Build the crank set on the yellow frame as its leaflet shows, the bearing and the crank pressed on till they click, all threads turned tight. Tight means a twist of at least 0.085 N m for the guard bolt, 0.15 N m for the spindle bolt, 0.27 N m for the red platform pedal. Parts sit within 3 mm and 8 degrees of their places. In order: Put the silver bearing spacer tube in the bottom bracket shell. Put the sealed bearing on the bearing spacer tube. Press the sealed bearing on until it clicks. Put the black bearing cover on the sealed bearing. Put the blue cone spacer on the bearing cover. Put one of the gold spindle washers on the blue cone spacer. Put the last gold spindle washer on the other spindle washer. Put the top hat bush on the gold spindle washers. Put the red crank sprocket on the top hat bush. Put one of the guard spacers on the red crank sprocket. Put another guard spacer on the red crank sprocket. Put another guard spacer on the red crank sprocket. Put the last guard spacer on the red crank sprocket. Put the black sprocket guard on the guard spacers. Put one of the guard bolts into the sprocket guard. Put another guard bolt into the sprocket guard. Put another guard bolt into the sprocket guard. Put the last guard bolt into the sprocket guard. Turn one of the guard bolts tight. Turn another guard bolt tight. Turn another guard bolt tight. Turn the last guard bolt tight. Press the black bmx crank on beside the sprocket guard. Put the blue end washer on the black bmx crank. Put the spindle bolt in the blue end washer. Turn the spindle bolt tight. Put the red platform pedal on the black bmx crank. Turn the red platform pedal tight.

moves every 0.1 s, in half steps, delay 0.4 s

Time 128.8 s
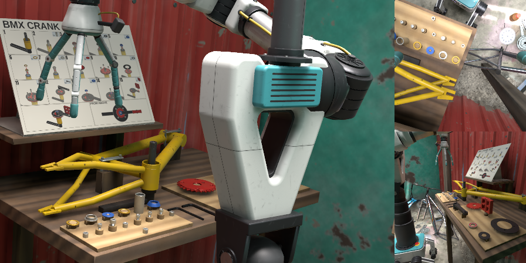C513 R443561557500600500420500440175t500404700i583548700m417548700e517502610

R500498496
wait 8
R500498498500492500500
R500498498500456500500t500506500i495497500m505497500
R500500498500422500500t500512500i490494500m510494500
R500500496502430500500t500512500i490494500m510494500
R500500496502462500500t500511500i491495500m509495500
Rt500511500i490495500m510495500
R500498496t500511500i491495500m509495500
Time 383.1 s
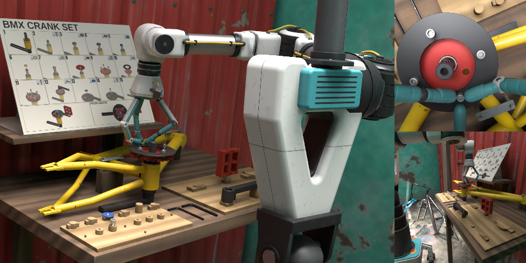C513 R473602628500600500400500492012t500488667i511506667m489506668e565526637

hold
R500498496500488500500
hold
hold
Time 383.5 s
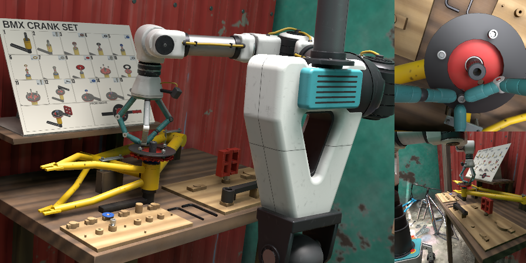C513 R473603628500600500430500428012t500488667i511506667m489506668e565527637

Rt500502500i498499500m503499500
R500498498500502500500t500505500i496498500m505498500
R500498498500504500500i496498500m504497500
Rt500505500i496498500m504497500
R500498496500504500500t500501500i499499499m501499499
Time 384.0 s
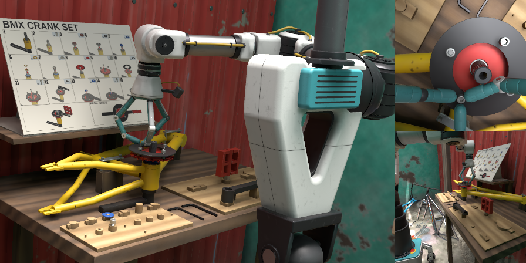C513 R473603628499600500434500425012t500488667i511506667m489506668e565527637

R500498496500504500500t500503498i496497497m506497496
R500498496500504500500
R500498498500504500500t500504498i494497497m507496496
R500498498500504500500t500505498i493496496m508496496
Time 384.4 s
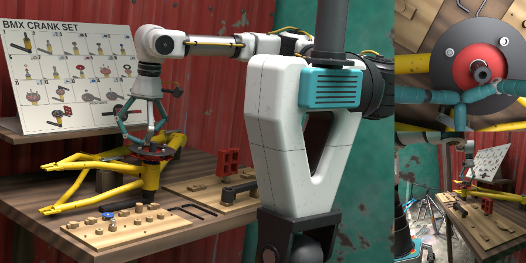C513 R473603628499600500433500426003t500493667i508504668m492504668e565527637

R500498498502504500500t500505497i492496495m508495495
R500498498502504500500t500506497i491496495m509495495
R500498496500504500500i490495494m510494494
R500498496500504500500t500507496i489495494
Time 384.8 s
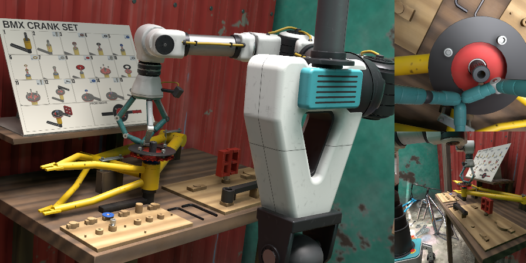C513 R473603628499600500431500428002t500494666i508504667m493504668e565527637

R500500498500504500500m511493493
R500500498500504500500t500508495i488494493m512493492
R500498496500504500500t500509495i487494492m513492492
R500498496500504500500i486493492
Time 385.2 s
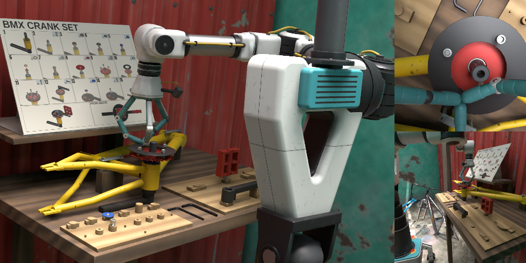C513 R473602628500600500429500429002t500494666i508504667m493504668e565527637

R500498496500504500500t500510494i486493491m514491491
R500498496500504500500i485492490m515491490
R500500498500508500500t500511493i484492490
R500500498500528500500i483492489m516490489
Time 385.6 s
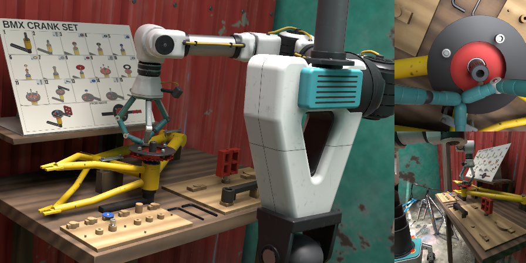C513 R473603628500600500427500431002t500494666i508504667m493504668e565527637

R500498498500552500500t500512493i483491489
R500498496500570500500t500513492i482491488m517489488
R500498496500576500500t500513491m518489487e500496500
R500498496500576500500t500514491i481490487m519488487
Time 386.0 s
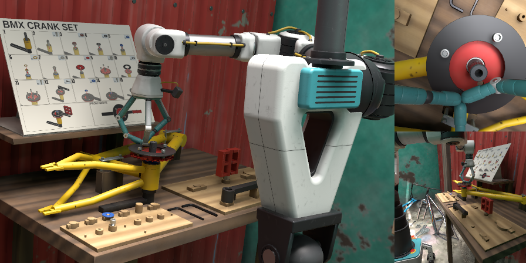C513 R473603628500600500425500433002t500494666i508504667m493504668e565527637

R500498496500576498500
R500498496500576498500t500515490i479489486m520487486
R500498498500574500500
R500498498500562500500t500516489i478489484m521487484e502494500
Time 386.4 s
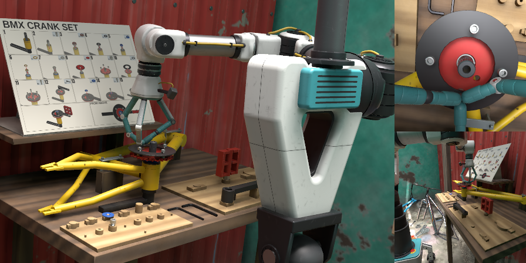C513 R473603628500600500404500471002t500494666i508504667m493504668e565527637

R500498498502550500500
R500498496502542500500
R498498496500538500500
R498498496500538500500
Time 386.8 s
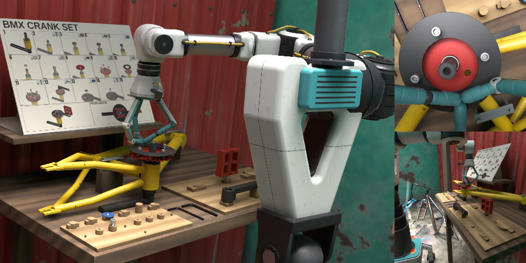C513 R473603628500600500401500512002t500494666i508504667m493504668e565527637

R498498496500538500500
R498498496500538500500
R500498496500536500500
R500498496500530500500
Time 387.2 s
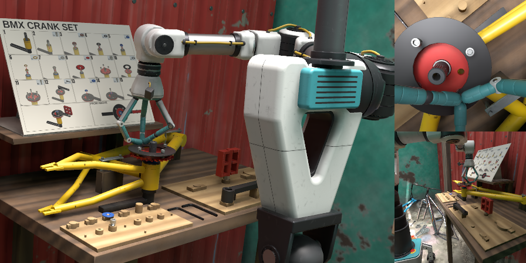C513 R473603628500600500410500543002t500495666i508504667m493504668e565526637

R500498496500522500500
R498498496500516500500
R498498496500514500500
R498498496502512500500
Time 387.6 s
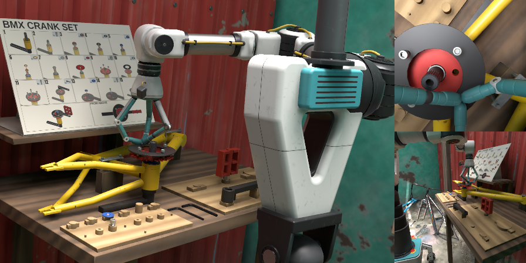C513 R473603628500600500421500561002t500495666i508504667m493504667e565526637

R498498496502512500500
R500498496500496500500
hold
hold
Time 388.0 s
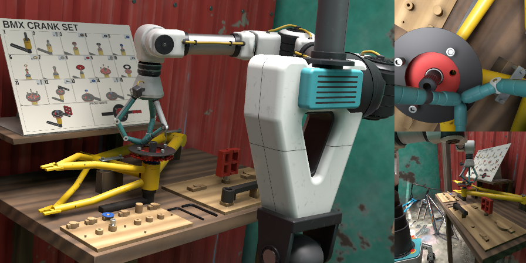C513 R474603628500600500428500570002t500495666i508504667m493504667e565526637

hold
hold
Rt500508495i488494493m511492493
Rt500500499i499500500m501500500
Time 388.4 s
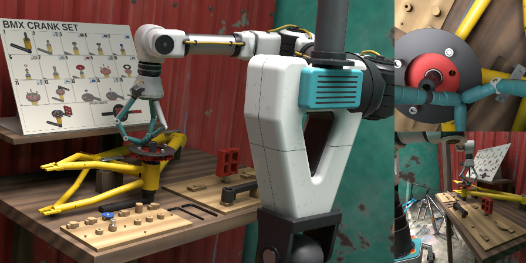C513 R474603628500600500429500570002t500495666i508504667m493504667e565526637

Rt500499500i501500500m499500500
Rt500498500i501501500m499501500
R500498498t500497500i502502500m498501500
Rt500497500i503502500m497502500
Rt500497500m497502500
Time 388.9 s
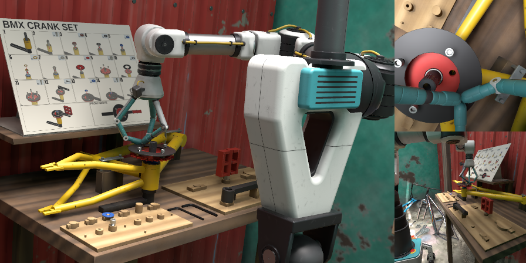C513 R473603628500600500429500570002t500494666i508504667m493504668e565526637

Rt500497501m498501500
hold
Rt500498501
R500494498
